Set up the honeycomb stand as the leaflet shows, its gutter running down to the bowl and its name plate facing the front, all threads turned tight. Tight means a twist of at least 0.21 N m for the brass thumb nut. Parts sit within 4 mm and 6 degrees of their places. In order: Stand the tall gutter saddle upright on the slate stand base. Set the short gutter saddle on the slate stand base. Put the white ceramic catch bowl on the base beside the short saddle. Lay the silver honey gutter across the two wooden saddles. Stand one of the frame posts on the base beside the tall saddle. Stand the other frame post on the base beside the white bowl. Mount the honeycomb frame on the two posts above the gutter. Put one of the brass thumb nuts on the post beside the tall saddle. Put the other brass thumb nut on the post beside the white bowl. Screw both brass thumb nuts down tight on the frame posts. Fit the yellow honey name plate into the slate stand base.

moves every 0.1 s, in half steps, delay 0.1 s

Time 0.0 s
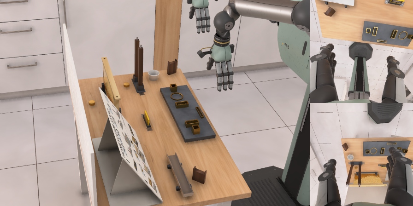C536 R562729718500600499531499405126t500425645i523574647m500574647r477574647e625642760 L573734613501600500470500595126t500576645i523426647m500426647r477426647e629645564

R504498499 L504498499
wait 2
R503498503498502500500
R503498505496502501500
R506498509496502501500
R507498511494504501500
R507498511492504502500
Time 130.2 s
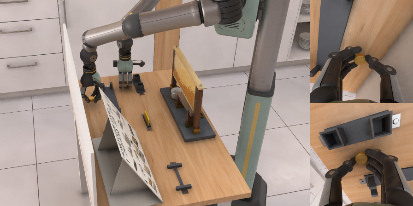C536 R479813712500600499508499400024t500479645i523518647m500521647r477519646e526696752 L441807674501600501417501444022t500518645i523492644m500478647r477485645e494694638

R502498501t500516493m500488496
Rt500515494i500491497m500486496r500494499
Rm500485496
Rm500485495
Rt500509497i500493498m500488496r500502501
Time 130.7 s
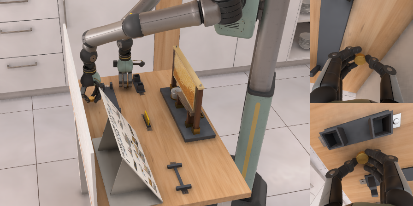C536 R479813712500600499508499400021t500483643i523517646m500521647r477511644e526696752 L441807674501600501417501444022t500518645i523492644m500478647r477485645e494694638

R502494501t500508497 L506494500
R502470501i500494498 L520480499
R502440501t500509497 L537464499
R504414501 L555444498e491454438
R507408502t500512496i500493498m500488497r500499500 L569434497
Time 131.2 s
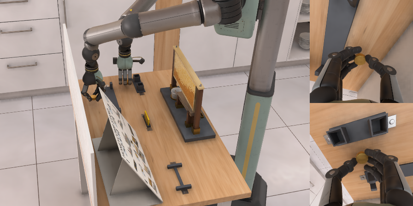C536 R478807712500600499508499400021t500482644i523517646m500521647r477513645e525692755 L444803674501600501417501444022t500518645i523492644m500478647r477485645e493691631

R504440501t500514495m500487496r500498499 L571430496
R502480501t500515494i500492497m500486496r500497499 L570432499
R502498501i500491497m500485495 L553446499
Rt500515494i500490497m500484495 L537464499
L521482501
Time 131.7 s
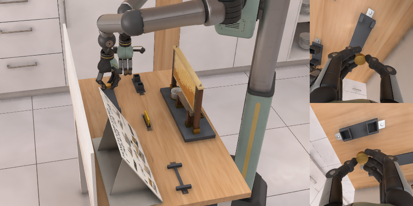C536 R479794713500600499508499400021t500483644i523517646m500521647r477510644e524684760 L461786672500600501417500444022t500518645i523492644m500478647r477485645e493679614

L507492502
L502496501
hold
hold
hold
B498501503
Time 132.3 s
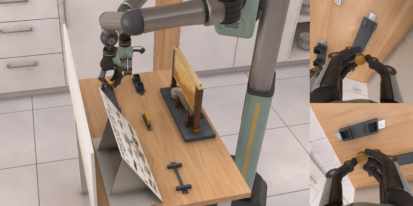C536 R479794712500600499508499400021t500482644i523516646m500521647r477510644e524684760 L464784672501600501417501444022t500518645i523492644m500478647r477485645e493678613

B493503513
B487505528
B480507541
B474510553
B469511562
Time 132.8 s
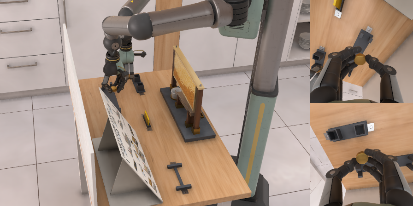C536 R481794699500600499516499401021t500482644i523516646m500521647r477510644e523684750 L469784658501600500421501438022t500518645i523492644m500478647r477485645e503678600

B466512568
B464512571
B464512571
B467511566
Lt500486494m500519493 B471511561
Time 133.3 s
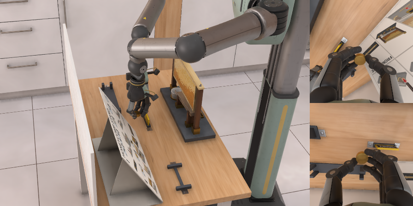C536 R497794659500600499538499408021t500482644i523516646m500521647r477510644e526684715 L495784616501600501438501422022t500518645i523492644m500478647r477485645e545678566

B475509552
B480507540
B487505526
B495502512
hold
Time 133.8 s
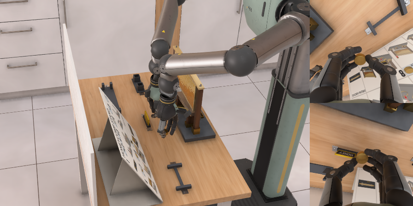C536 R518794629500600499556499417021t500482644i523516646m500521647r477510644e533684692 L524783586500600501455501411022t500518645i523492644m500478647r477485645e578678549

hold
hold
hold
hold
hold
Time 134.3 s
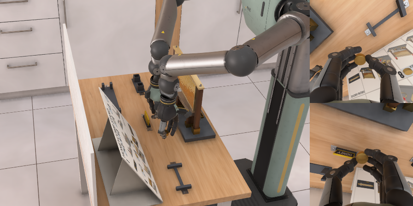C536 R517794629501600499556499417021t500482644i523516646m500521647r477510644e533684692 L524784586501600501455501411022t500518645i523492644m500478647r477485645e579678549

hold
hold
hold
R505480513500480500500 L513478511500486500500
R510458524500456500500 L524456523500470500500
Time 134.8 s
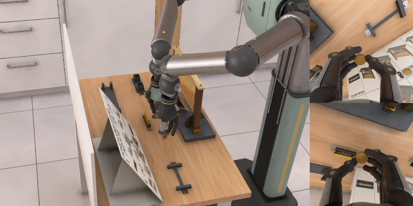C536 R517794628500600499556499417021t500482644i523516646m500521647r477510644e533684692 L524784586501600501455501410022t500518645i523492644m500478647r477485645e579678549

R511438536500434500500 L534434535500456500500
R516428546500420500500 L542420545500448500500e504450493
R515424550500414500500 L545414548500444500500e500422498
R515424550500412500500 L547416546500442500500e500414506
R516424546500414500500t500514495i500490496m500484494 L546418544500440498500e499414513
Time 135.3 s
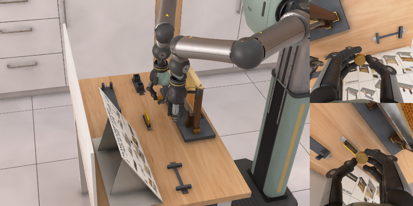C536 R520778638500600499594500467021t500482644i523516646m500521647r477510644e529667703 L533766595500600501495501400022t500518645i523492644m500478647r477485645e582667546

R516424546500414500500 L546416544500440498500e501414518
R514424546500412500500 L547412548500438500500e505416519
R516426546501412498500 L550412549501438498500e509424520
R516424547502414500500 L551412553501434498500e511430520
R516426547500414500500 L553418553502432500500e512436524
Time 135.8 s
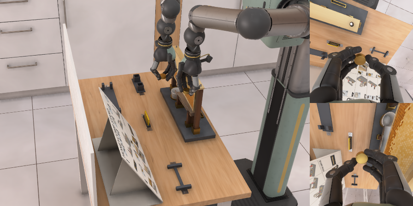C536 R524758651500600499587501549021t500482644i523516645m500520646r477510644e530645716 L546743608500600500551500414022t500518645i523492644m500478647r477485645e584644550

R517430549500412500500 L547446546500442498500e503456522
R518438555502412500500 L538476538500454498500e492482518
R519450559502412500500 L531504531502464500500e487504514
R522458561500410500500e523474564 L523518527502472500500
R523468564500414500500e520490571 L514514515
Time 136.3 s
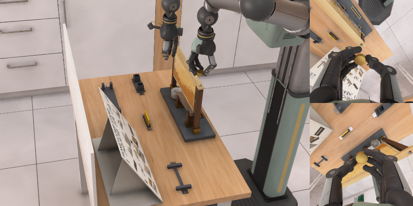C536 R528740666500600499521501598021t500482644i523516645m500520646r477510644e538628730 L558732619500600500586500449022t500518645i523492644m500478647r477485645e584634555

R524476572500414500500e519500576 L506502507500496500500
R528488578502414500500e517510576
R529494581502412500500e516528587
R529498581500414500500e524528587
R528500579500416500500e529528583 L502500500
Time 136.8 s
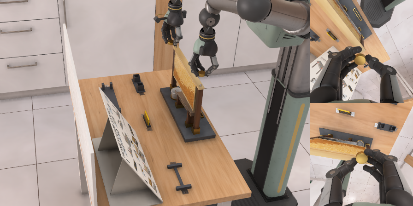C536 R534735686500600499442501582021t500482644i523516645m500520646r477510644e544629753 L559734621500600500589500455022t500518645i523492644m500478647r477485645e582635556

R523500564502432501500e521534567
R517500543502452500500
R509498520502476500500
hold
hold
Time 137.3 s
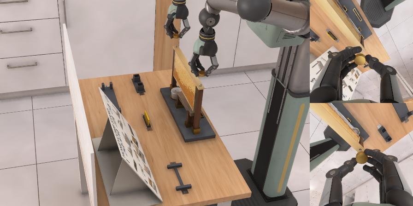C536 R538735701500600499409500541021t500482644i523516645m500520646r477510644e550635770 L559734621500600500589500455022t500518645i523492644m500478647r477485645e582635556

hold
R504498501500500500500
hold
hold
hold
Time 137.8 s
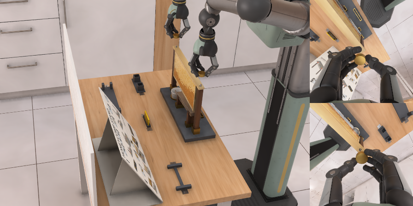C536 R538735701500600499409500540021t500482644i523516645m500520646r477510644e550635770 L559734621500600500589500455022t500518645i523492644m500478647r477485645e582635556

R501498498 L501498498
hold
hold
hold
R504508499500490500500 L504506499500494500500
R506518499500480500500 L504516501500488500500
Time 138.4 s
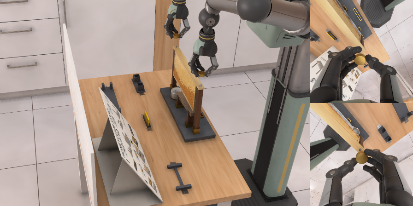C536 R538735701500600499409500540021t500482644i523516645m500520646r477510644e550635769 L559734621500600500589500455022t500518645i523492644m500478647r477485645e582635556

R505528497500472500500 L502524501500482500500
R505534497500468500500 L502528500500478500500
R504530499500478502500 L502530500500478500500
R504524499500490502500 L502528501500482500500
R504514499 L504522501500488500500
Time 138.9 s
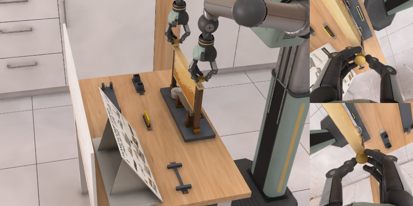C536 R539743701500600500402500519021t500482644i523516645m500520646r477510644e546639767 L559741621501600500596499471022t500518645i523492644m500478647r477485645e579640556

R504508499 L504516499
L504510499
L504508499
hold
hold
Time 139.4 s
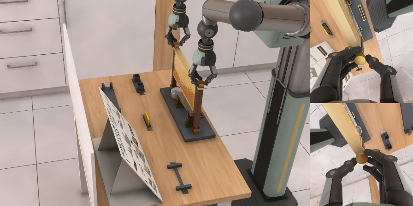C536 R539745701499600500402500517021t500482644i523516645m500520646r477510644e545640767 L559745621501600500597499476022t500518645i523492644m500478647r477485645e578644557

hold
hold
R503498497
R503498495
hold
R503498497
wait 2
R505498497500548500500t500516493i500491497m500484494r500499499e499498496 L504500499500550500500m500519493r500507498e500492502
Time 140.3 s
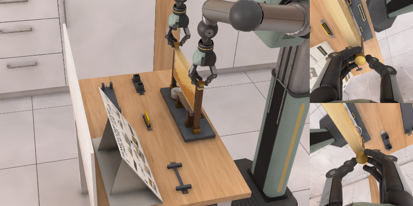C536 R539745700499600500402499518021t500482644i523516645m500520646r477510644e545640766 L559745621501600500597499476022t500518645i523492644m500479646r477486645e578644556

R507498496500598500500t500517493m500483494 L505500497500598500500t500484494m500520492
R509498494500614500500r500499500e495504497 L507500494500614500500i500501499e504488501
R506498492500614500500e495504495 L504500493500614500500e503488497
R504498493500616500500e494504493 L502500493500616500500
R504498493500616500500 L502500493502616500500
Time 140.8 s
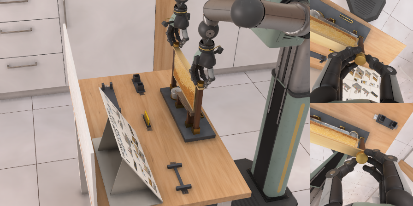C536 R540745699500600500435500576020t500482644i523516646m500520646r477509643e544641766 L560745620501600500559499419022t500518645i523492643m500479646r477486645e579641557

R502498491500616500500 L500500494500616500500e504486501
R500498492500614500500 L498500492500614500500
R500498494500614500500e494502493 L499500494500616500500e503488505
R499498494500616500500 L497500497500618500500
R497498495500616500500 L497500497500616502500e500488508
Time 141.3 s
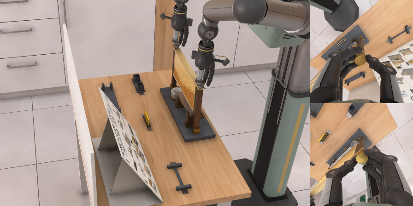C536 R540746697500600499549501587020t500482644i523516646m500520646r477509643e543642765 L559745619501600500445501417022t500518645i523493643m500479646r477486645e580637557

R497500497500616500500 L495500497500616500500
R498500499502616500500e495504497 L496500499500616500500
R496498501502614500500 L496500501500614500500e499486513
R496496501500616500500 L499500502500616502500
R497498503500618500500 L499500504500618502500e498486515
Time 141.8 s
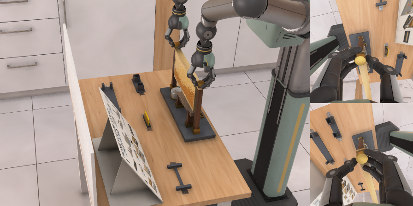C536 R539746697500600500600500496020t500482644i523516646m500520646r477509643e542644764 L557746619501600500401501511022t500518645i523493643m500479646r477486645e580634560

R497498503500618500500 L499498504500618500500
R499496504500614500500e501506504 L500500506500614500500
R499496504500614500500 L501500506500614502500
R501498504500616500500e500504502 L503498505500616502500e500484516
R505498503500618500500 L505498505500616500500
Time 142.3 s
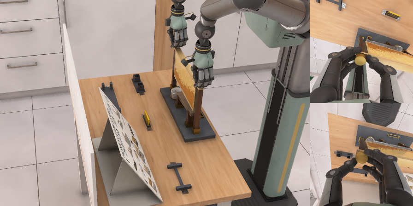C536 R537746698500600499551499414020t500482644i523516646m500520646r477509643e543647767 L557746620501600500455500590022t500518645i523493643m500479646r477486645e580630563

R507496504500614500500 L505500505500614500500e499484519
R505498505500616500500 L505500505502616500500
R507498504500616500500e500504502 L509498504502616500500
R509496502500616500500 L509498502500616502500
R508498500500608500500 L508500500500608502500e502484516
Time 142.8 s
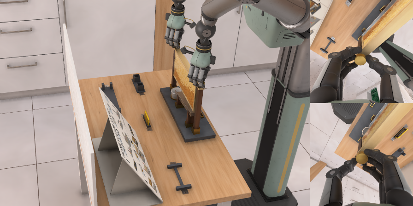C536 R538746700499600499437499422020t500482644i523515646m500520646r477509643e544648769 L558746622501600500569499573022t500518645i523493643m500479646r477486645e580625568

R506498500500568500500 L506500499500568500500
R504496499500522500500 L504498499500522500500
hold
hold
hold
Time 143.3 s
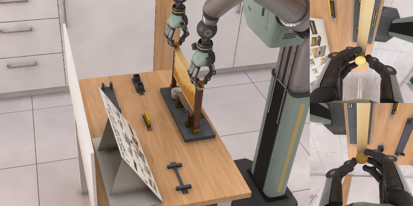C536 R538746700499600499407499464020t500482644i523516646m500520646r477509643e544649769 L558746622500600500596500529022t500518645i523493643m500479646r477486645e580623570

R504498499
hold
L503500497
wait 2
Rt500513496i500493498m500487496 Lt500487495m500515495r500505498
Rt500504499i500498499m500495499 Lt500496499m500505499r500502500
Rt500499500i500501500m500501500 Lt500501500m500499500r500499500
Rr500501500 Li500499500
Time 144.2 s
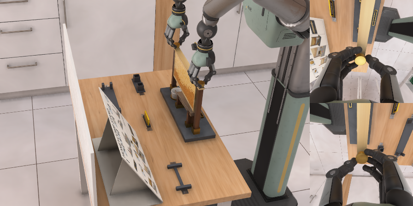C536 R538746700499600499407499464021t500481645i523516646m500520647r477509643e544649769 L558746622500600500596500529023t500519645i523493643m500479646r477486645e580623570

Ri500501500r500502500 Lt500501500i500498500r500499500
Rt500499499m500500499 Lm500500499r500499500
Rt500497500i500503500m500503500r500504501 Lt500503500i500496501m500498500r500497500
Rt500493500i500508500m500507500r500511502 Lt500507499i500489502m500493500r500491500
Rt500492500i500509500r500513502 Lt500508499i500487503m500491500r500490501
Rt500495500i500506500m500503500r500511502 Lt500505500i500488503m500495501
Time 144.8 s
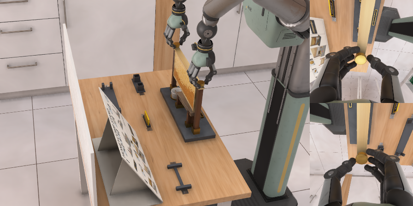C536 R538746700499600499407499464030t500477645i523520646m500525646r477514644e544649769 L558746621500600500596500529031t500523645i523488643m500475646r477482645e580623570

Rm500499500r500507501 Lt500502500i500492502m500499500
Rr500504501 Li500495501m500502500
R502498500500494500500 L502498500500492500500m500503500
R501492498500452500500e500488494 L500492500500452500500m500503500
R499488496500408500500 L498488499500408500500m500503500
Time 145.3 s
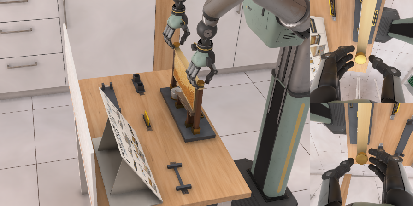C536 R538746700499600499407499462036t500472645i523526646m500527647r477525646e544649769 L558746621500600500595500531039t500528645i523475646m500471646r477474646e580623570

R499490496500388500500 L497490497500390500500
R499496494500384500500e496494493 L497496495500386500500e499514486
R499498494500384500500 L497500495500384500500
R499498494500384500500 L499500494500384500500
R500498494500386500500e495490489 L500498494500386500500e499516486
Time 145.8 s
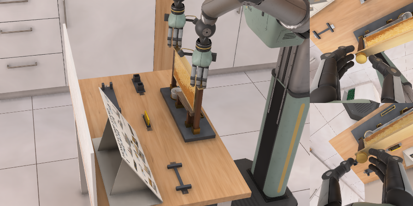C536 R537744699500600499493499400036t500472645i523526646m500526647r477525646e544647768 L557744620501600500515500599036t500528645i523475646m500474646r477474646e581626566

R502498491500386502500 L502498493500386500500
R504498493500386502500 L504500493500388500500
R507500494500384500500e498492490 L506500492500386500500e501516487
R507498494500386500500e499488490 L507498494500386500500e500510492
R507498494500384500500e498492492 L507498496498384500500e499512490
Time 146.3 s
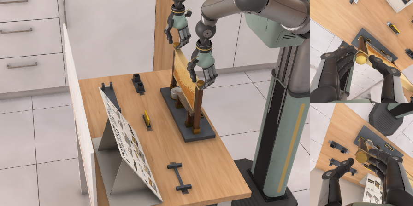C536 R538744697500600500586500449036t500472645i523526646m500526647r477525646e543645766 L557744619500600501419500558036t500528645i523475646m500474646r477474646e581631561

R507498496500384500500e499494494 L507500496500386500500e498516490
R508498498500384500500e499494496 L508500498500386500500e499516490
R510498499500386500500e501494498 L508498498500386498500e496516493
R511500501500386500500e501494498 L508498500500386498500e496516493
R509498502500384500500e502494500 L509498502500384500500e496514493
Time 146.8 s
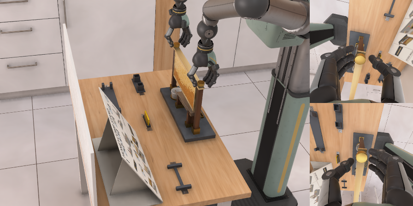C536 R539744697500600500585500553036t500472645i523526646m500526647r477525646e543643765 L558744618501600500411501455036t500528645i523475646m500474646r477474646e581634558

R507498502500384500500e502496500 L509500504500386500500e497514495
R507498504500384500500 L507498504500386500500e495514497
R505498505498386500500 L507498504500386500500
R503498505498386500500 L505500505500384500500
R503500505500386500500e504494501 L503500505500386500500e492512502
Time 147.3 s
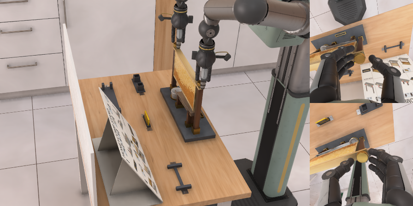C536 R540744698500600499491501600036t500472645i523526646m500526647r477525646e544641765 L560744619501600500499500400036t500528645i523475646m500474646r477474646e580638556

R501500506500384502500 L501498506500384500500
R500498506500386502500 L501498506500386500500e495508503
R499498504500384500500 L500500506500386500500
R499498504500392500500e502494500 L497498505500394500500
R500498502500434500500 L500500502500434500500
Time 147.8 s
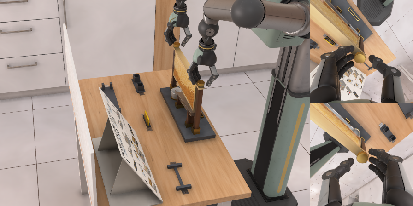C536 R540744699500600499412500547036t500472645i523526646m500526647r477525646e545640766 L560744621500600500583500444036t500528645i523475646m500474646r477474646e579641557

R502498500500478500500 L502500500500476500500
R502498500500496500500
R502498500
hold
Rt500501500i500499500m500498500r500499500 Lt500498500i500501500m500501500r500501500
R502502500t500501500i500501500m500499500r500500501 L502502501
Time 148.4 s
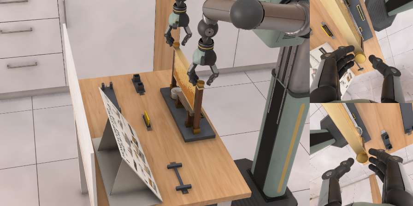C536 R539744700500600499402500519036t500472645i523526646m500526647r477525646e545639766 L559744621501600500596499471036t500528645i523475646m500474646r477474646e578642557

R502506501t500506499i500498500m500497500r500497500 L503504503t500491498i500504499m500504499r500504499
Rt500501500i500500501m500499500r500499500 Lt500498500i500502500m500502500r500502500
Rt500503500i500496500m500496500r500496499 Lt500496500i500505500m500505500r500505500
Rt500505500i500493500m500493500r500493500 Lt500494501i500507501m500508501r500507501
Rt500509500i500490500m500490500r500490500 L504500499t500491500i500510500m500511500r500510500
